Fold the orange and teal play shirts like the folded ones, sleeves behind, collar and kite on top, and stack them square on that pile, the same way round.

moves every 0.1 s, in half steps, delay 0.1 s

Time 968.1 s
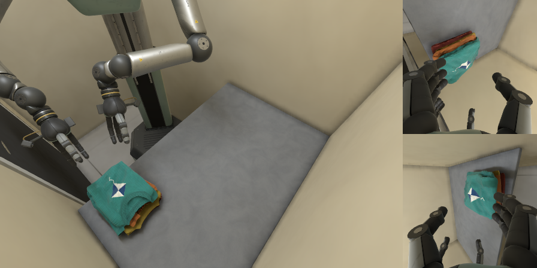C555 R394640327553559440452580536089t500446645i523553647m500553647r477553647e294589417 L428642347518568429554433450089t500554645i523447647m500447647r477447647e497599419

R515460507495500493500 L565482499499512494500
R513462506497500495500 L565484497499510496500
R513464506497500495500 L563488496501512496500
R515466505497500495500 L563490496501512496500
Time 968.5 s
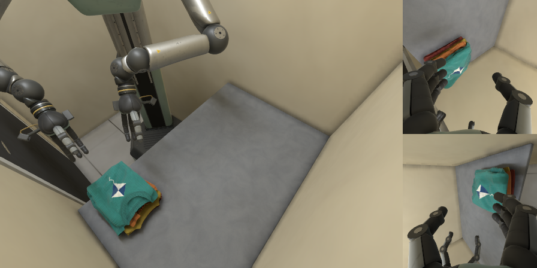C555 R396632328555555438456583534089t500446645i523553647m500553647r477553647e292588417 L442639346514567427547431445089t500554645i523447647m500447647r477447647e512593421

R515468505497500495500 L561492498501510496500
R515470505497500495500 L557492497501508496500
R512474504497502495500 L551494496500508498500
R510478504497502495500 L543496495498508498500
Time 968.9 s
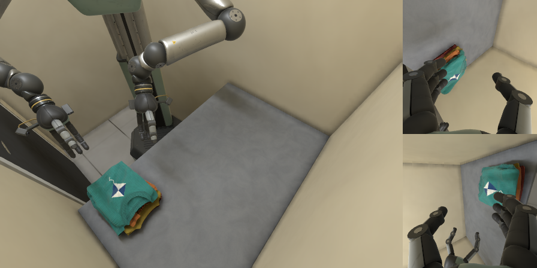C555 R400625328557552436459585532089t500446645i523553647m500553647r477553647e292588416 L455637345510567426540429442089t500554645i523447647m500447647r477447647e525581423

R510482504 L537498498498506498500
L522498500
R502496502
hold
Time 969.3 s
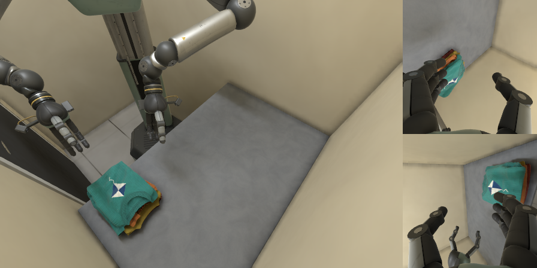C555 R401622328558550436461586532089t500446645i523553647m500553647r477553647e293588416 L461637344508566426537429441089t500554645i523447647m500447647r477447647e532572425

hold
hold
R499498504
R501494504t500498500i500502500m500502500r500502500 L502496502t500502500i500498500m500498500r500498500
R501490504t500494500i500506500m500506500r500506500 L504490503t500506500i500494500m500494500r500495500
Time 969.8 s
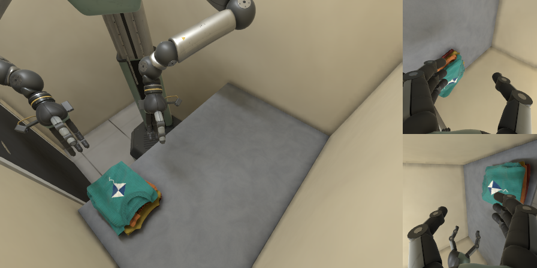C555 R401622328558550436461586532089t500446645i523553647m500553647r477553647e293588416 L461637344508566426538429441089t500554645i523447647m500447647r477447647e532572425

R501484504t500491500i500509500m500509500r500509500 L505486505t500509500i500491500m500491500r500491500
R501482504t500489500i500511500m500511500r500511500 L507486505t500512500i500489500m500489500r500489500
R503480505t500488500i500511500m500511500r500511500 L508484503i500489500m500489500r500488500
R505478505t500490500i500510500m500511499r500510500 L508480503t500511500i500489500m500490500r500489500
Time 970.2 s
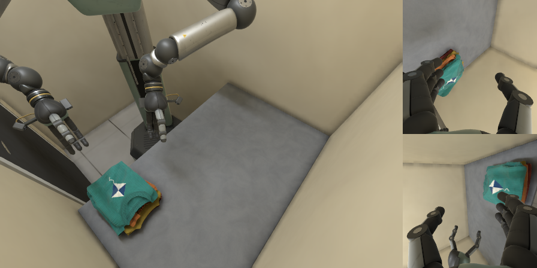C555 R401620329558550436461586532105t500439645i523561647m500561647r477561647e293587415 L462635344508566426538429441105t500562645i523439647m500439647r477439647e533572426

R503478505t500492501i500509500m500509500r500509500 L507480505t500510501i500491500m500491500r500491500
R503478507t500494501m500506500 L509480506
R503478507t500495500r500503500 L510480504t500505500i500498500r500498500
R503478505t500497499 L508482503
